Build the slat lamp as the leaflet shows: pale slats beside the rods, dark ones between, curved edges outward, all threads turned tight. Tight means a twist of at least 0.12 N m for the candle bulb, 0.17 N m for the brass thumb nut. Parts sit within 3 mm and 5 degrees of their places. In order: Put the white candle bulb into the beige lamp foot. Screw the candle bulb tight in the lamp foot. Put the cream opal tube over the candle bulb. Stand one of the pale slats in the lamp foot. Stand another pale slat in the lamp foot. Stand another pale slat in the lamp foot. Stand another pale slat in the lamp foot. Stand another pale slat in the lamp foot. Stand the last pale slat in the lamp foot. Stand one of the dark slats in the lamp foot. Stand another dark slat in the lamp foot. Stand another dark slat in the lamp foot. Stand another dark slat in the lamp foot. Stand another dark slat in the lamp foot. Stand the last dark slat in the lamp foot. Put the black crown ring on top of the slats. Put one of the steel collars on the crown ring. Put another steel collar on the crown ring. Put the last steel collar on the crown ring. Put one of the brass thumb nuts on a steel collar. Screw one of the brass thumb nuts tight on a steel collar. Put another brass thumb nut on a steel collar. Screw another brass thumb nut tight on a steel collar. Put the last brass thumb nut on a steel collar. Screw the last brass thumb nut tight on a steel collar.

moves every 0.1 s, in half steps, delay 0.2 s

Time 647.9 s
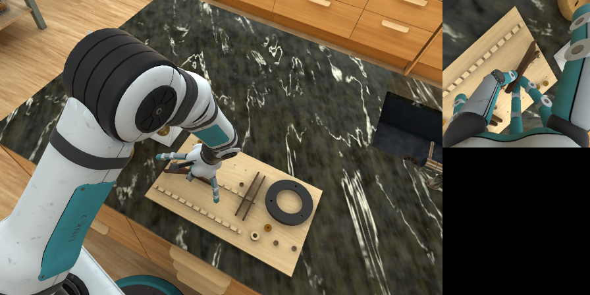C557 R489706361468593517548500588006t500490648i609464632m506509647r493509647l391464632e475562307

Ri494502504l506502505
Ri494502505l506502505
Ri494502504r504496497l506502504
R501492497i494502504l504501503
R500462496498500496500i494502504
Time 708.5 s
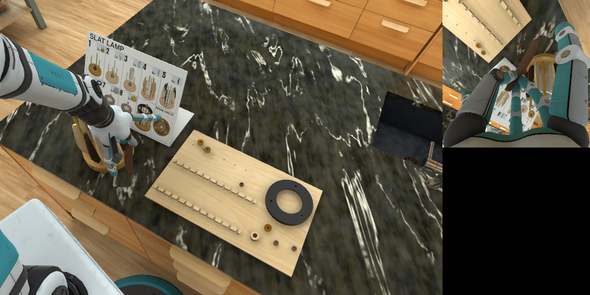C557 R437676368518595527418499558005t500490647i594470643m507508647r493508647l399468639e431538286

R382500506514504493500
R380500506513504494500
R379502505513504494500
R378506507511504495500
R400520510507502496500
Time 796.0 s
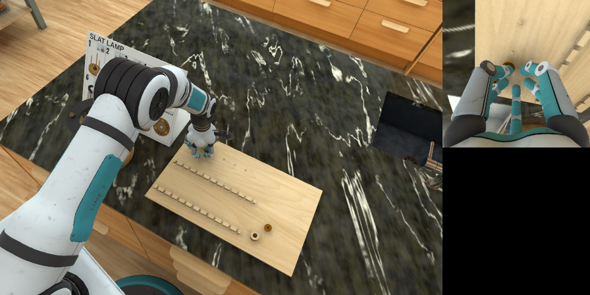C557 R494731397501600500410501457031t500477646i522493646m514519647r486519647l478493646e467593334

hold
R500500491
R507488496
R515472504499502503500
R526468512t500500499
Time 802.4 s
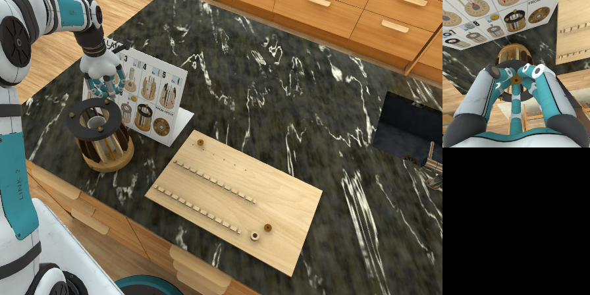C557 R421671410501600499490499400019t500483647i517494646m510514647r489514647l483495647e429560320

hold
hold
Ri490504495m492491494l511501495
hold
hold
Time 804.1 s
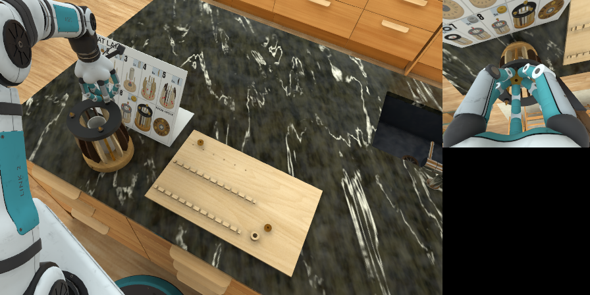C557 R416678411500600499491499400019t500483647i517495646m510514647r489514647l483494647e426564324

R500506496
R501504497
R501502497
hold
hold
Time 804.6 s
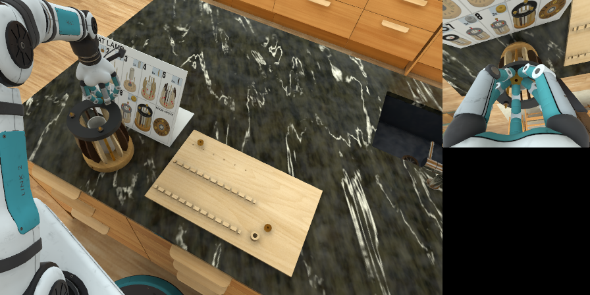C557 R416680411500600499491499400019t500483647i517495646m510514647r489514647l483494647e426565324

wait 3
R500500496
R500502496500506500500i490502495r509492494
R501502497500544500500
R501498497500584500500
R501498497500602500500
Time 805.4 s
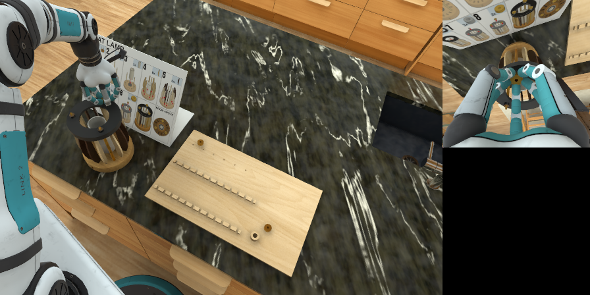C557 R416681411500600499485499401019t500483647i517494646m511514647r490514647l483495647e426565325

R501498497500606500500i490504494r507490494
R501498497500608500500
R501498497500608500500
R501498497502606499500
R501498497502606499500m491491493r506490494l510501495
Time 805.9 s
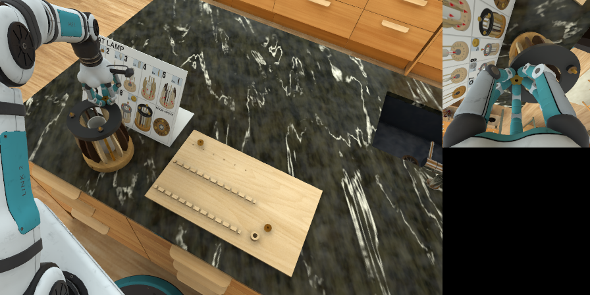C557 R416681411499600499407498464019t500483647i517494646m511514647r490515647l483495646e427565325

R501498497500606500500
R501498497500608500500
R502498499500606500500
R501498497500604500500
R501498497502604499500
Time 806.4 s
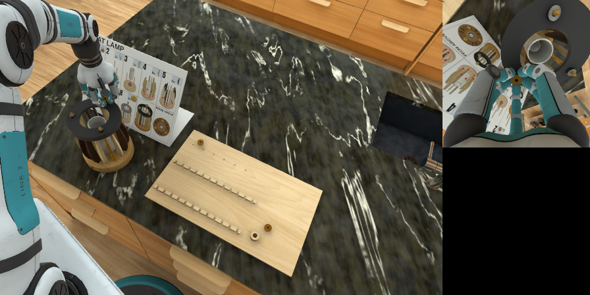C557 R416681411499600500419499559019t500483647i518494646m511514646r490514647l483495646e426565324

R501498497502602499500
R501496497500602500500
R501498497500602500500i490505495m491492494r506491495l511501495
R501498497502602499500
R501496497503602501500
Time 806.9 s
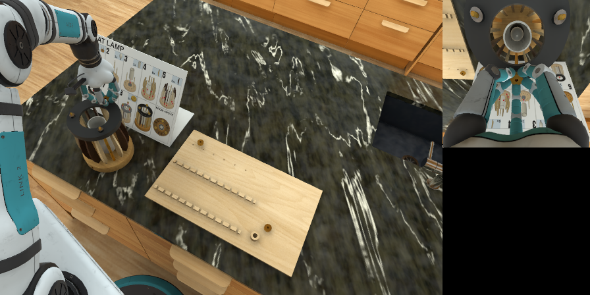C557 R416681411500600501501499600019t500483647i517494646m511514646r490514647l483494647e426565324

R501498497501602502500
R501498497500604500500
R501498497500606500500
R501498497502606499500
R501498497502606499500
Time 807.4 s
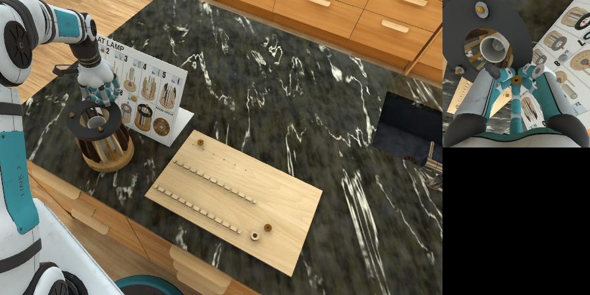C557 R416681411501600500583499556019t500483647i517495646m510514646r489514647l483494647e426565324

R501498497500606500500
R501498497500608500500
R501498497502608499500
R501498497502606499500i490503495r508492494
R501498497500606500500t500505498i494502497m496495497r505495497l507501497
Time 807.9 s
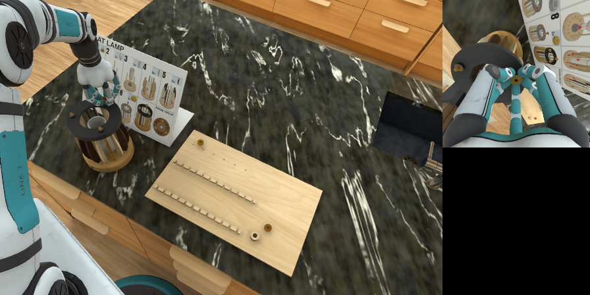C557 R416681411501600499592499461019t500483647i517495646m510514646r489514647l483494647e426565325

R501498497500608500500t500501500i499500500m499499500r501499500l501500500
R501498497500594500500t500499500i501500500m500501500r499500500l499500500
R501498497502554499500m500501500r499500500
Rt500499499i501500499m500501499r499500499l500499499
R498498496500502500500t500499499m501501499r500501499l500499499
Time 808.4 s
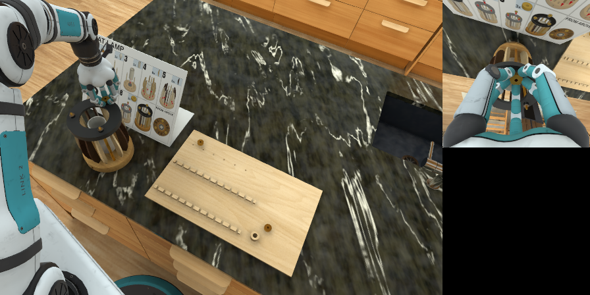C557 R416681411500600499535499406022t500482647i518494647m511515647r488515648l481494648e426565325

Rt500496500i504499500m502503499r498503499l497498499
Rt500496500m503504499l496498499
Rm502503500l497499500
R500498496500486500500m501501501
R503498496500448500500r500501500
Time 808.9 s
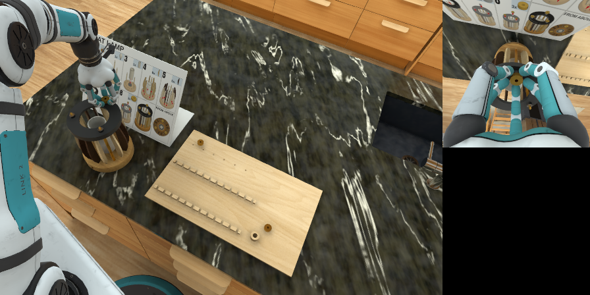C557 R416681411500600499532499405030t500478647i522493646m513519646r486518647l478492646e426565325

R503500496500412500500
R501498497500396500500r501500500
R501498497500392500500
R501498497500392500500
R500498496500394500500
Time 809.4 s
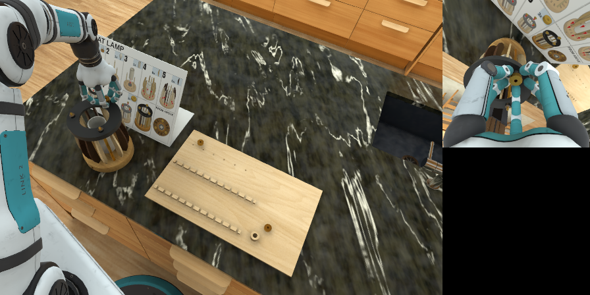C557 R416681411501600499589499454030t500477647i522493646m514519647r486519647l478492647e426566325

R500496496500394500500
R500496496500394500500
R501498497500394500500
R501498497500394500500
R501498497500392500500
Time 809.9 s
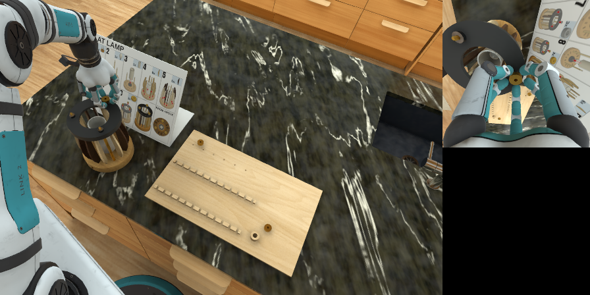C557 R416681411501600500592499540030t500477647i522493646m514519647r487518647l478492647e426565324

R500498496498392501500
R500498496498396501500
R501496497500398500500
R501496497500398500500
R501498497500398500500
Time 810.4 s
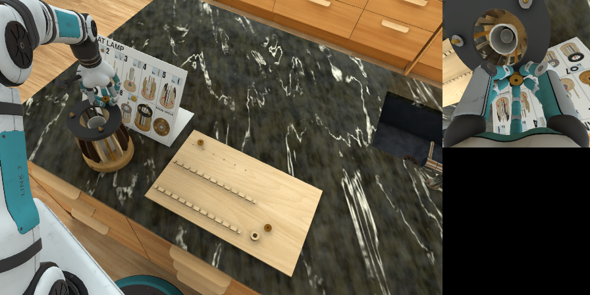C557 R417681411500600501508499600030t500477647i522493646m514519647r487518647l478492647e426565324

R501498497500398500500
R500498496500398500500
R500496496500398500500
R500498496500396500500
R501498497500394500500
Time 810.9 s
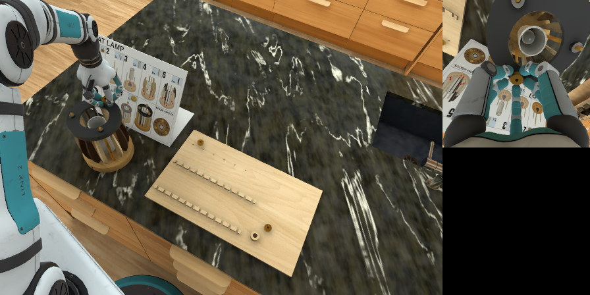C557 R417681411500600501430499571030t500477647i522493646m514519647r487518647l478492647e426565324

R501498497500394500500
R501496497500394500500
R500498496500394500500
R500498496500394500500
R498498496500394500500
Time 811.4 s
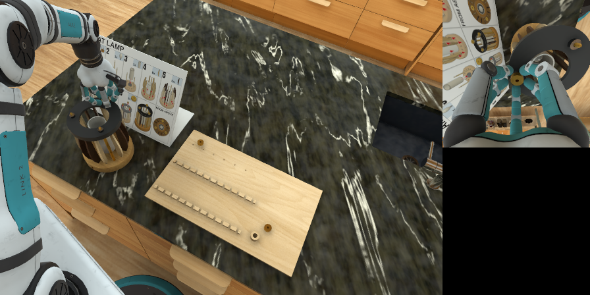C557 R417681411499600500404499471030t500477647i522493646m514519647r487518647l478492647e427565325

R499498498500392500500
R501498497500392500500t500504500i497501500m498497500r502497500l503502500
R500498496500394500500t500505500i495501500m497496500r503496500l504502500
R500498496500418500500t500505500m497496500r503496500l505502500
R500498496500460500500t500505500i495501500m497496500r502498500l505502500
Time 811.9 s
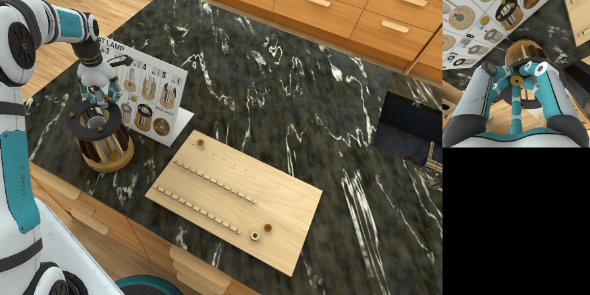C557 R416681411500600499472499404025t500480647i520494647m512517647r488517647l479493647e426565325

Rt500500499i495501500m500499500r500500499l505501500
Rt500500499i495502500l505502500
R501498497500500500500t500504498i496501498m497495497r504495497l504501498
Rt500508497i493503495m494491495r507491496l508503495
Rt500509496i490503493m492488493r509489494l511503493
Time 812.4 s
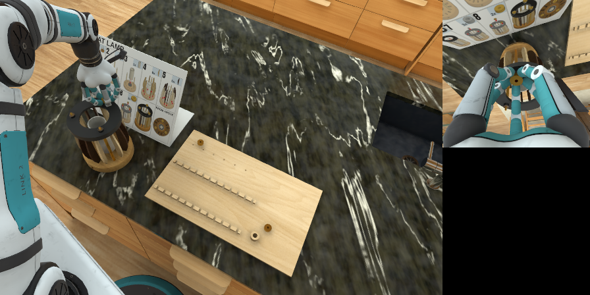C557 R416681411500600499490499401022t500482646i516495647m511516647r488516647l483495648e426566325

R501498497500524500500r508490494
R501498497500566500500
R501496497502596499500m493490494r506490494
R501496497502606499500i491505494
R501496497500606500500
R501496497500608500500
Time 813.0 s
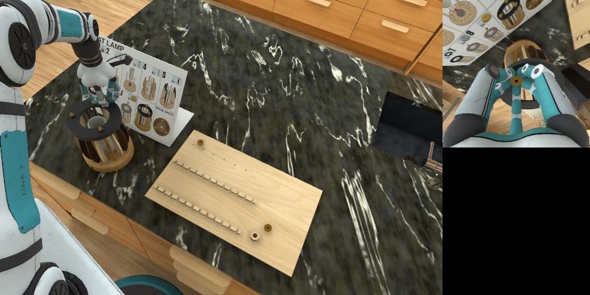C557 R416681411499600499442499418020t500483646i516494646m511514647r490516647l484496646e426565325

R501496497502608499500
R501496497502606499500i491506495m491491494r505489495l510501495
R501496497500606500500
R501496497500608500500
R499498498500608500500
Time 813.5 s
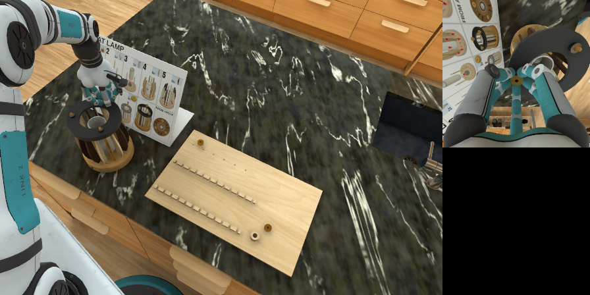C557 R417682411499600500400499504020t500483646i516494646m511515647r489515647l484495646e427565325

R499496498502604499500
R501496497502602499500
R501498497500602500500
R502498499500602500500
R502496499500602500500
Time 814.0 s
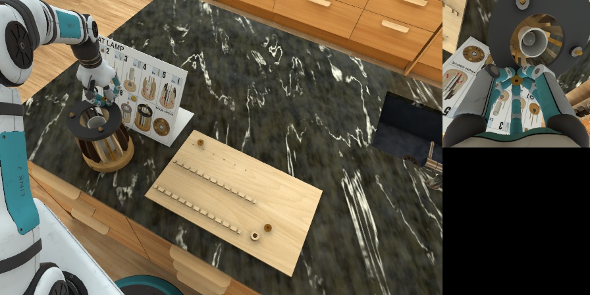C557 R416682411500600501448499585020t500483646i517494646m510515647r489515647l484495646e426565324

R502496499502602499500
R502498499502602499500
R502496499502602499500
R502496499500604500500
R502498499500604500500
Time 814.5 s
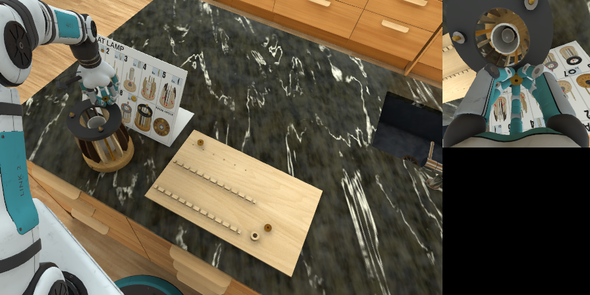C557 R416682411501600501539499592020t500482647i517494646m510514647r489514647l484494647e426565324

R502498499502606499500m493492495r505491495l511504494
R501496497502608499500
R501496497502608499500
R502498499502606499500
R503498496502606499500
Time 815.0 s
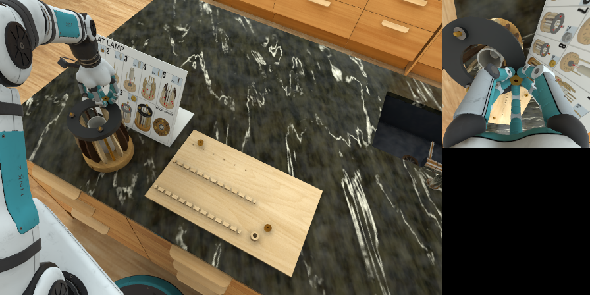C557 R416682411501600500598499518020t500482647i516494646m510514647r488514647l483494647e426565325

R503496496501606502500
R501498497501608502500t500507497i492504495m495492495r505492495l510503494
R501498497500608500500t500503499i497502498m498497498r502497498l504501498
R501496497501606497500t500499500i501500500m501500500r500499500l500499500
R501498497502574499500r499500500
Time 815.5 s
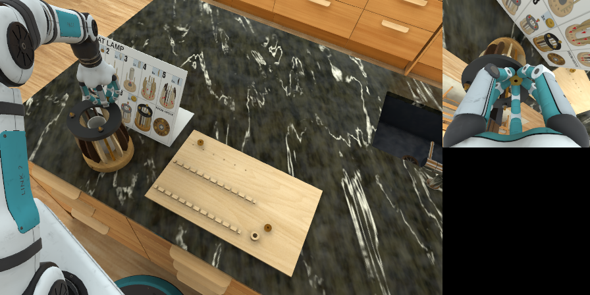C557 R416682411500600499569499427020t500482647i516494646m510515647r488515647l483494647e426566325

R501498497500532500500t500499500i501500500m500501500l499500500
Rt500499500i501500500m500501500r499500500l499499500
Rt500497500i502499500m501502500r499501500l498499500
Rt500496500i504499500m502503500r498503499l497498499
Rt500497500i503499500r498503499
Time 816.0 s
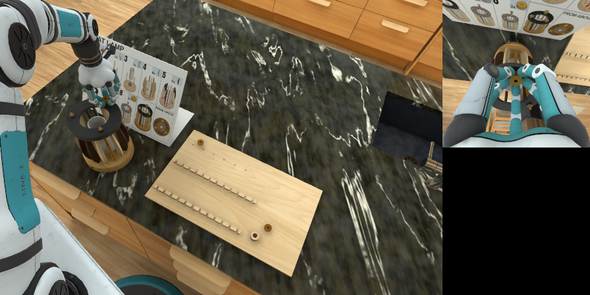C557 R417682411500600498531498405024t500481647i517494646m511516647r487516648l481494647e426566325

Rl498499500
R500496496500468500500i501500500m501501500r500501500l499500500
R500496496500426500500i501500500r501500500
R500498496500400500500
R501498497501394502500
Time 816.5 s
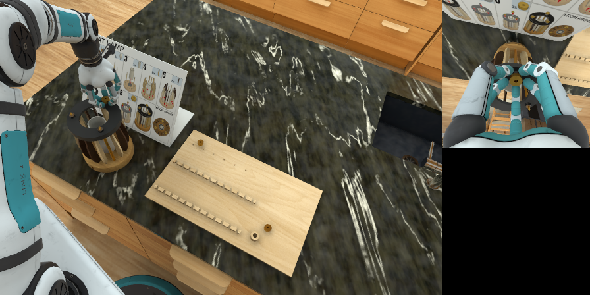C557 R417681411501600498547498412031t500477647i521493646m513519647r485519647l478492647e426566325

R501498497501394502500r501500500
R500498496500394500500
R500498496500392500500
R500498496500392500500
R501498497500394500500
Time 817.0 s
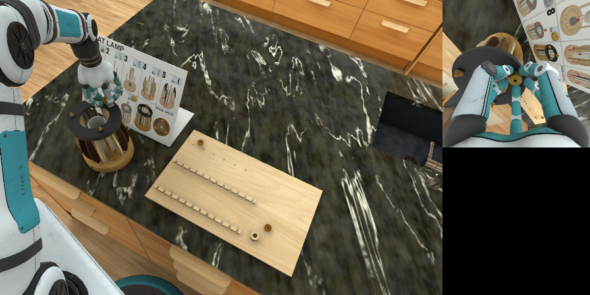C557 R416682411501600500600499490030t500477647i521493646m513519647r486519647l478493646e426565325

R501498497500394500500
R501498497500394500500
R500496496500396500500
R500496496500396500500
R501498497500398500500
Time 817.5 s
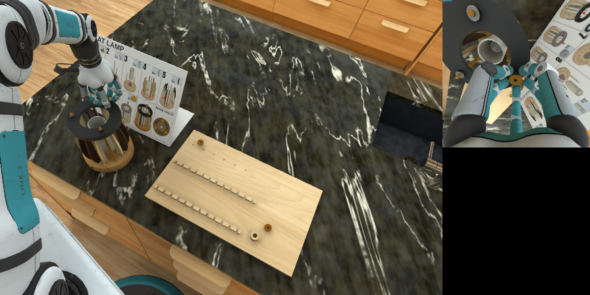C557 R417682411501600501563499578030t500477647i521493646m513519647r486519647l478493647e426565324

R501498497500398500500
R501498497500398500500
R500496496500398500500
R500496496500398500500
R501496497500398500500
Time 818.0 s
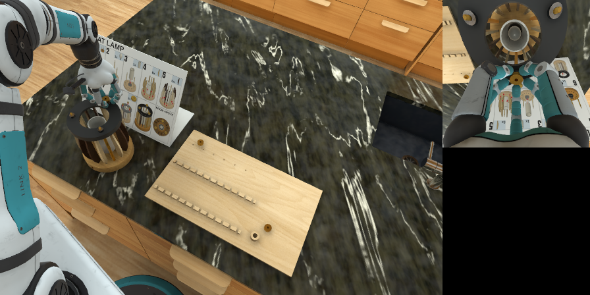C557 R417682411500600501472499596030t500477647i521493646m513519647r486519647l478493647e426565324

R501498497500398500500
R501498497500396500500
R500498496500394500500
R500498496500394500500
R500498496500392500500
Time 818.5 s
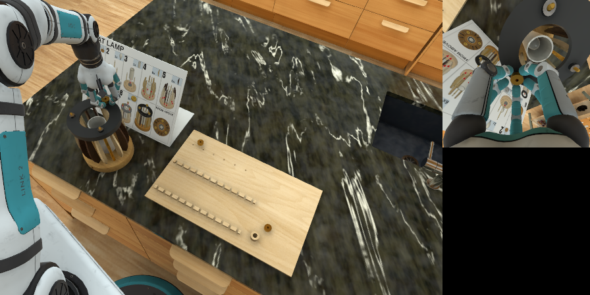C557 R417682411499600501409499541030t500477647i521493646m513519647r486519647l478493647e427565324

R501498497500392500500
R501498497500394500500
R501498497500394500500
R500498496500394500500t500502500i499501500m499497499r501499500l501501500
R498498496500392500500t500506500i496502500m497495499r503496500l504502500
